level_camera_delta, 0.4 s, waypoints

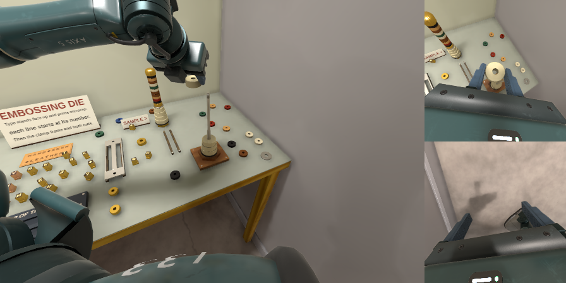R 325 955 -276, -3 98 -19, -83 -13 -54, 110. L -50 174 435, 18 71 68, 96 1 -27, 41. Base. Head 21 42. Camera 1274, 0 67 74, 100 0 0

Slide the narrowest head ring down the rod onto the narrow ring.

R500500500 L538497487500487499492 B500500500 E500499
